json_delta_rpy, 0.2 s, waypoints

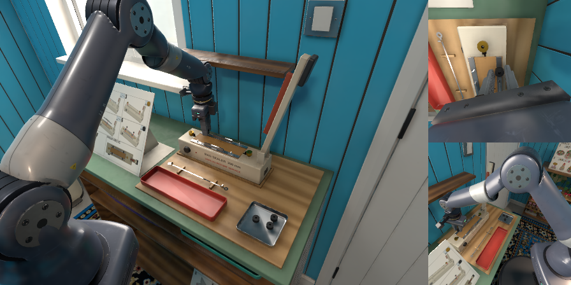R 594 -247 105, 4 -3 -100, 95 -30 5, 24. Base. Camera -168 -311 600, 81 4 -59, 1 -100 -6

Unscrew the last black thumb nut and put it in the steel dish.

{"arm": {"position": {"x": -0.5, "y": -0.3, "z": 0.5}, "rotation": {"roll": 1.4, "pitch": -0.5, "yaw": -27.4}}}
